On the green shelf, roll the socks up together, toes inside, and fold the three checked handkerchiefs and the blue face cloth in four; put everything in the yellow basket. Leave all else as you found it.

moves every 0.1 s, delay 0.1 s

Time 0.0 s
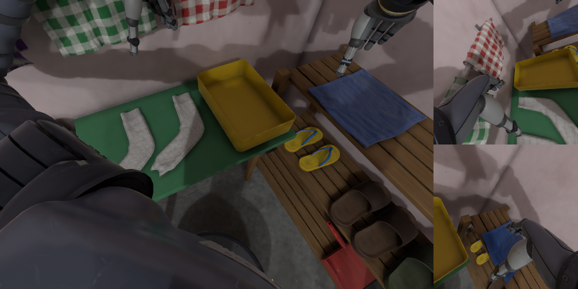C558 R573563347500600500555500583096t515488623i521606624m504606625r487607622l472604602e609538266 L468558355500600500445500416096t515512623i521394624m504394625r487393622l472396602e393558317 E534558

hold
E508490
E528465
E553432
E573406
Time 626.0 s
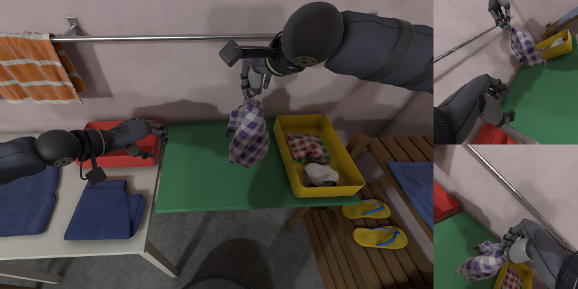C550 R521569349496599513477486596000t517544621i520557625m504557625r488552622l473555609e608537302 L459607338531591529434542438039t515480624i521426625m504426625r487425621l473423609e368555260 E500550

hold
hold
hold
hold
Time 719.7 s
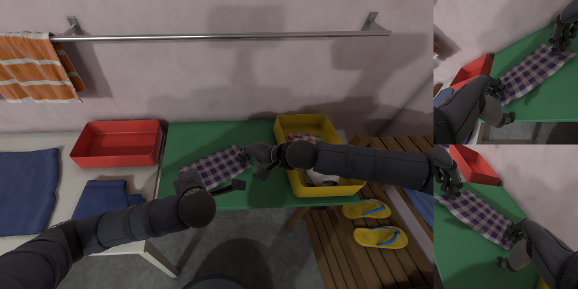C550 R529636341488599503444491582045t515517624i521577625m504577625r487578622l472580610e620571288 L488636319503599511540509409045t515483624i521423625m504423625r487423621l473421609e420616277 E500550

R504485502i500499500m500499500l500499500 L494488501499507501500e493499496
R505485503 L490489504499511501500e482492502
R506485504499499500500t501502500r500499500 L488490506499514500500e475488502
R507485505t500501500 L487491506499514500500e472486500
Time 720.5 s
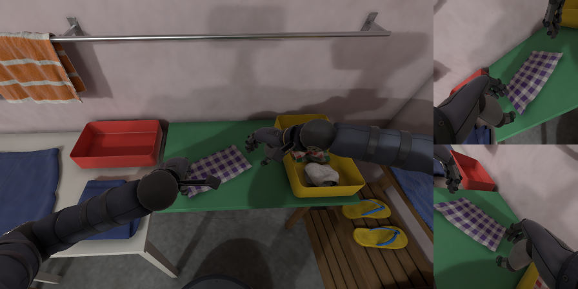C550 R534623345488599502441491580043t515518624i521576625m504576625r487576622l473578610e624562287 L479627322505600507505507400043t515482624i521424625m504424625r487423621l473421609e405610274 E500550

R508486506500499501500t501500500i500499500r500499500l500499500 L486491506499515500500
R507485505t500504500i500498500m500498500 L486491506499515500500
R507486505500499500500t500499500i500501500m500499500 L487491506500514500500t500499500i500501500l500501500
R506489504e503490498 L490493505500512500500m500501500
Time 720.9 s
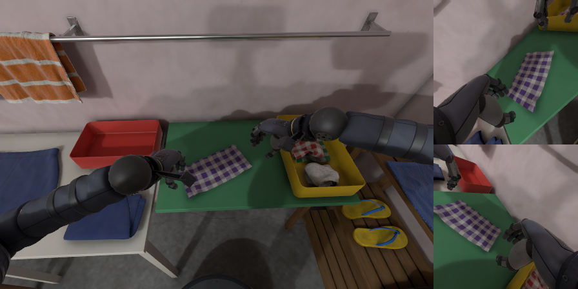C550 R537617347487599502440491579039t515520624i521574625m504575625r488575622l473577610e626558285 L473623325506600504482505402043t515482624i521424625m504424625r487424621l473421609e393601272 E500550

R504492503499499500500i500501500 L493495504500508500500
L496497502500504500500
hold
hold
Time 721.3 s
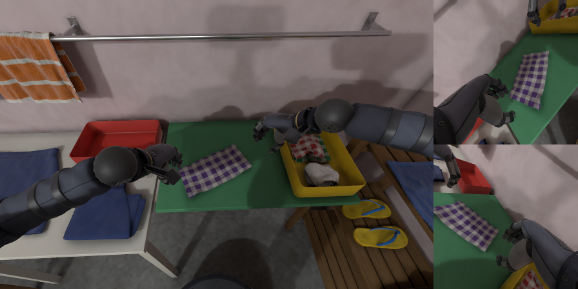C550 R539614348487599501439491579040t515519624i521575625m504574625r488575622l473577610e626555285 L470621326507600504472505404042t515482624i521425625m504425625r487424621l473422609e388595271 E500550

hold
R502499497501501500500i500499500r500499500 L501502501500503500500
R504498495501502500500 L503505503500507501500
R507498492501503501500 L506507504500511501500
R509498489501504501500l500499500 L508508505500514501500r500501500
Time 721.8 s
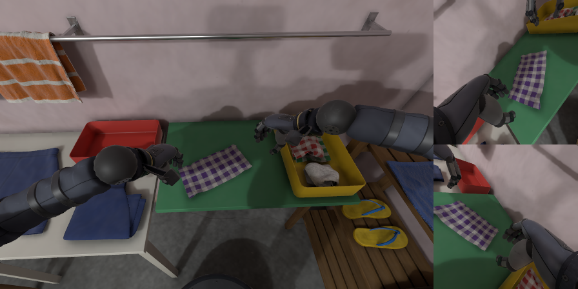C550 R540614347487599502440491580040t515519624i521574625m504574625r488575622l473577610e627555283 L471622327506600503467505406042t515482624i521425625m504425625r487424621l473422609e387595271 E500550

R509497488500504500500t500505500i500497500m500499500 L508508505500516501500
R509497488500504500500t500500501i500499500m500500501 L508508505500516501500
R509498489501505500500t500500501m500499500 L507509505500515501500e500494506
R509498488501505501500t500499500r500499500l500499500 L507509505500515501500
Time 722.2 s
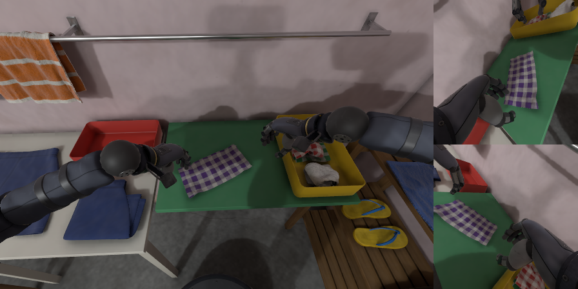C550 R544613342487599504445489583036t515522624i521572625m504574625r488575622l473577610e631555277 L474626329505600502446504416042t515481624i521425625m504425625r487424621l473422609e387594272 E500550

R509497488501504501500 L507508506501516501500
R509497488501504500500m500499500r500499500 L508508505501516501500t500499500i500501500l500501500
R508498489501504500500 L508509505500515501500
R508498489501504500500 L507509505500515501500
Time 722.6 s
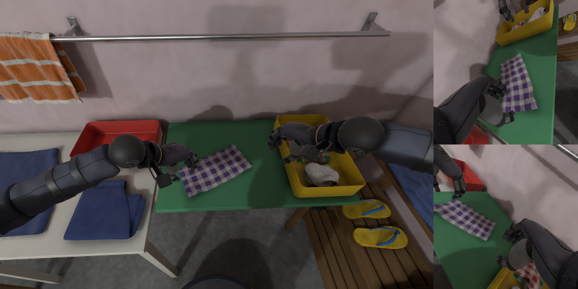C550 R548612337486599507451487587037t515521624i521573625m504573625r488574622l473576610e634555271 L477630332503600501427503431041t515481624i521425625m504425625r487424621l473422609e388592276 E500550

R508497489500504501500 L507509505500516501500
R508497489500504501500t500501500i500499500r500499500l500499500 L507509505500515501500
R507498491501504500500 L505509503500510501500
R506498492 L503510502500506500500
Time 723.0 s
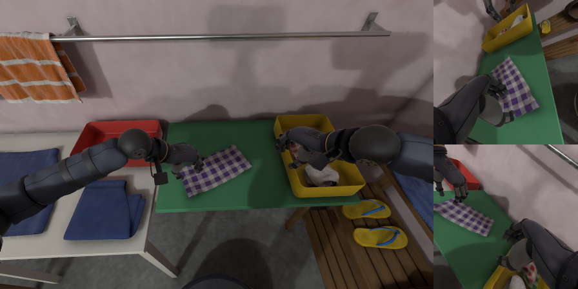C550 R552611332486599509457486589037t515521624i521573625m504573625r488573622l473576610e637555264 L481634334502600500413502450040t515481624i521426625m504425625r487424621l473423609e392592280 E500550

R505498493500502500500 L501511501
R504498494r500499500l500499500 L501511500
R504498495500501500500t500501500m500499500 L500511500
R503499495500501500500 L500510500
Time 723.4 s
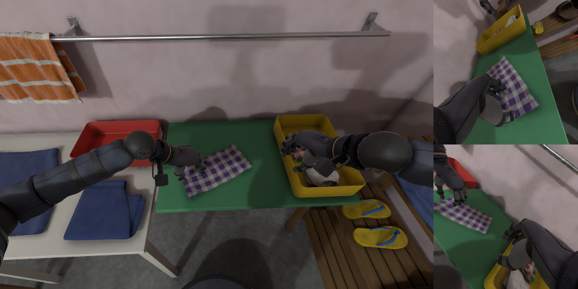C550 R554610329486599510460485591036t515521624i521572625m504573625r488572622l473575610e638554260 L481639335501600500411501455040t515481624i521426625m504425625r487424621l473423609e393593280 E500550

R503499496 L500509500
R502499497500501500500 L500506500
L500503500
hold
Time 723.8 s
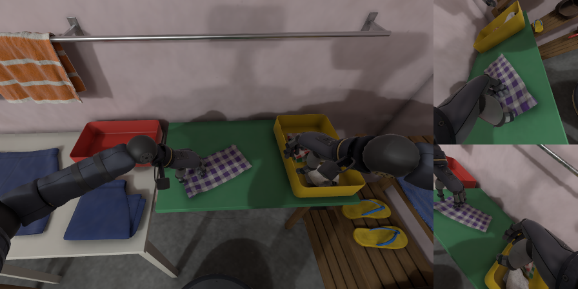C550 R555609328486599510462485591035t515522624i521572625m504572625r488572622l473574610e639554258 L481643335502600500411501455040t515481624i521426625m504425625r487424621l473423609e393595280 E500550

R500500500
hold
hold
L500500499501501500500
L500501499
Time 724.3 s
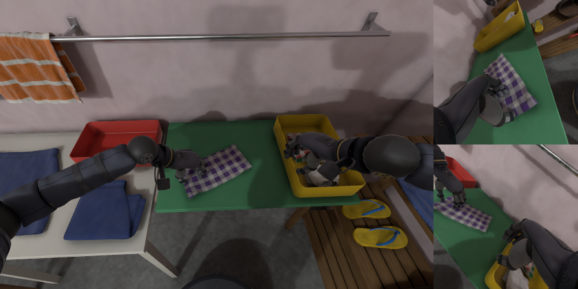C550 R555609328486599510462485591035t515522624i521572625m504572625r488572622l473574610e639554258 L482643335502600501411502455040t515481624i521426625m504425625r487424621l473423609e394595280 E500550

hold
L500501500
L500502500
hold
hold
L500503500t500501500
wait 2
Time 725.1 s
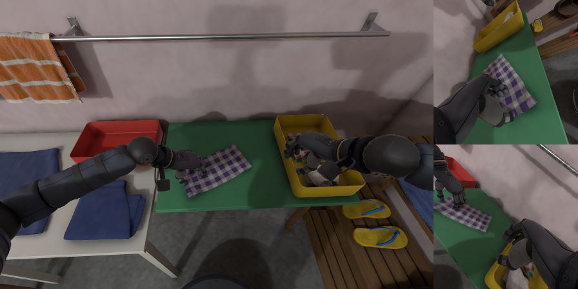C550 R555609328486599510462485591035t515522624i521572625m504572625r488572622l473574610e639554258 L482644335501600501410502456041t515481624i521426625m504425625r487424621l473423609e394595280 E500550

L499502500
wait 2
Lt500498501i500502500m500503500r500503500l500503500
L500502500t501494500i500503500m500502500r500506500l500506500
L501502501500500499500t501486498i500507499m500504499r500506500l500506500
L502503501500500498500t502480495i500510498m500505498r500506500l500505500
L502502500500500498500t501483496i500510498m500506499r500504500l500504500
